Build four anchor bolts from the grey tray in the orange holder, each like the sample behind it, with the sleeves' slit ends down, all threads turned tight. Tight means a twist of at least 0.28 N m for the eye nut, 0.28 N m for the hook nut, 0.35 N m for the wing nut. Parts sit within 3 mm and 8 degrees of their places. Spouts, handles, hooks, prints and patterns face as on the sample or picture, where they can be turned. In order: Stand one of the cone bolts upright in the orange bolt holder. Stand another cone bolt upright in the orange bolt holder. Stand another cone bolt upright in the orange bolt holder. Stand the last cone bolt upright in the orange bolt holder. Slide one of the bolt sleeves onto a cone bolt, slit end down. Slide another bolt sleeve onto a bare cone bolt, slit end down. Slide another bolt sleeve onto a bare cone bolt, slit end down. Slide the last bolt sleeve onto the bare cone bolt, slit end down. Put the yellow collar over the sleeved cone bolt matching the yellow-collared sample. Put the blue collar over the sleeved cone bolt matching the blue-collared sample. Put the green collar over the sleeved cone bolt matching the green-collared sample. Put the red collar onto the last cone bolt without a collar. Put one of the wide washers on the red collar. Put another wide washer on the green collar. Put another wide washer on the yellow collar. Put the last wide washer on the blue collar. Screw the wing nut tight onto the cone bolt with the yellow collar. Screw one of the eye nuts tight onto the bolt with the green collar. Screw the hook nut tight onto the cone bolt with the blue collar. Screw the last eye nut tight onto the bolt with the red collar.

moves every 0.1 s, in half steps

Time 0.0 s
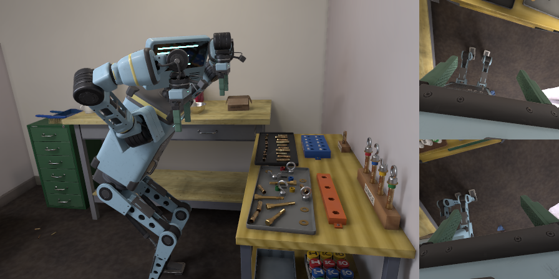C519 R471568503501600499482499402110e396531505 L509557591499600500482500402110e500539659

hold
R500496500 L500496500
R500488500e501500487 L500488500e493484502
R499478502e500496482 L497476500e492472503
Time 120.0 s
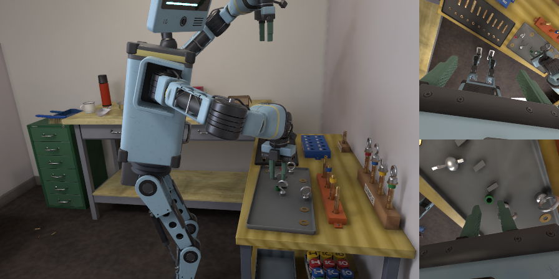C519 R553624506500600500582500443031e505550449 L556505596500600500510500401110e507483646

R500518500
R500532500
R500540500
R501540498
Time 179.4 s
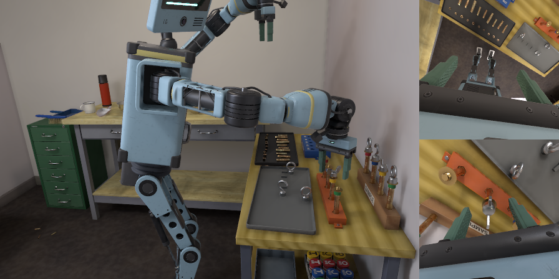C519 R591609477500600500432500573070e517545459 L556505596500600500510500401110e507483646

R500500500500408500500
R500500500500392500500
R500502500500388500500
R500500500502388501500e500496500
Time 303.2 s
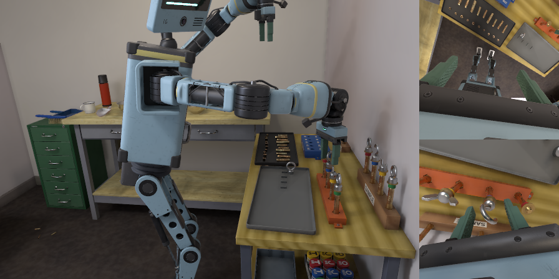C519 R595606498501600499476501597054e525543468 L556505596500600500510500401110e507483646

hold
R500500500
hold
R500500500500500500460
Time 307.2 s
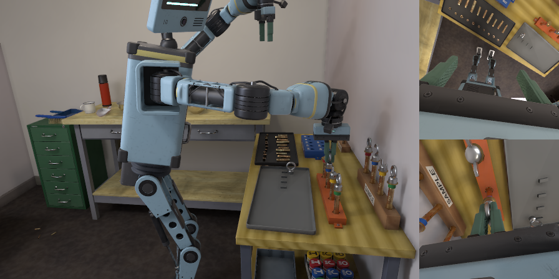C519 R595606498501600499403501525007e525543467 L556505596500600500510500401110e507483646

hold
hold
R500500500502504501525
hold
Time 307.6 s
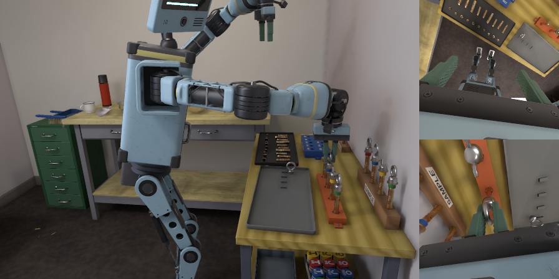C519 R595606498501600500403501525021e525543467 L556505596500600500510500401110e507483646

R500500500500504500500
hold
R500490500
R500470500
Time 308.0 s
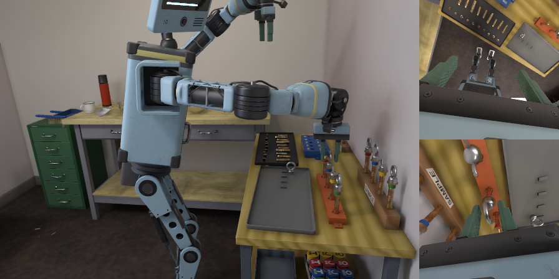C519 R595604498501600499404501527032e525543467 L556505596500600500510500401110e507483646

R499448504500490500500
R496436510500472500500
R492446515499452502500
R490470518499438502500
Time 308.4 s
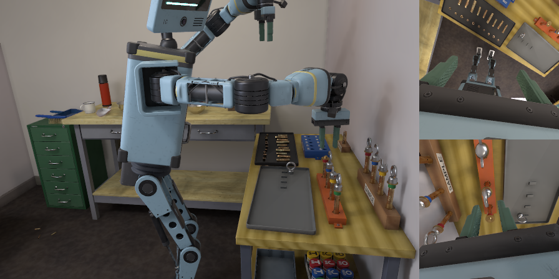C519 R594593500501600499400501502032e524538467 L556505596500600500510500401110e507483646

R489494522500430500500e500492500
R489506522500428500500
R490508520500428500500
R489514522499428502500
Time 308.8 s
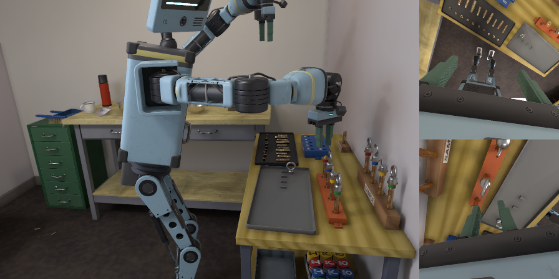C519 R592594505501600499413500450032e524538467 L556505596500600500510500401110e507483646

R489514522500428500500
R489514522500430500500
R489512522500428500500e502500501
R489512522500428500500e503498503
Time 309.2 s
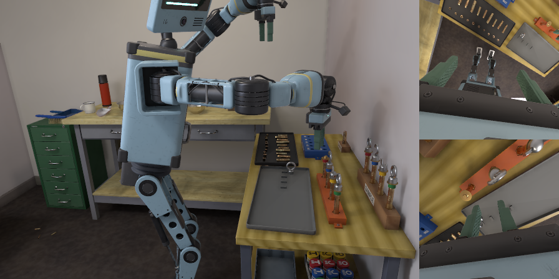C519 R589597510501600499451500413032e525539467 L556505596500600500510500401110e507483646

R489512522500428500500e503502503
R489514522499428502500e502506504
R489514522499428502500e503506505
R489514522500428500500e502504504
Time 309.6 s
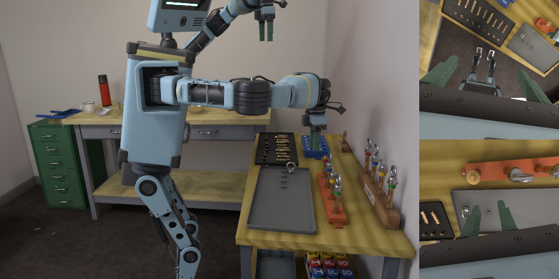C519 R587600514501600499502499400032e525540468 L556505596500600500510500401110e507483646

R487514521502428501500e503504503
R489512522500430500500e502504504
R489514522500430500500e503506505
R489512522500428500500e503504505
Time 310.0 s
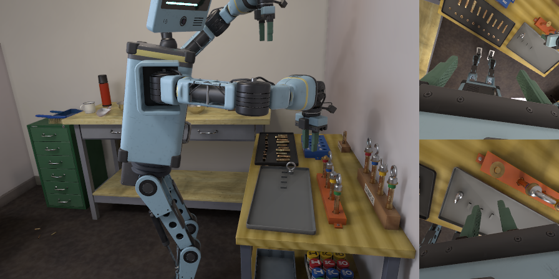C519 R584602519501600500553499415032e526541469 L556505596500600500510500401110e507483646

R487516521499428502500e503506505
R490512520500428500500e505506507
R489512522500428500500e503504505
R489514522500428500500e505504507
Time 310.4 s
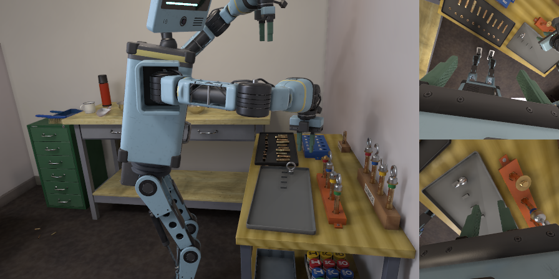C519 R582606524501600500589499454032e526542470 L556505596500600500510500401110e507483646

R489514522500428500500
R489512522500428500500
R489514522500428500500
R489514522500428500500
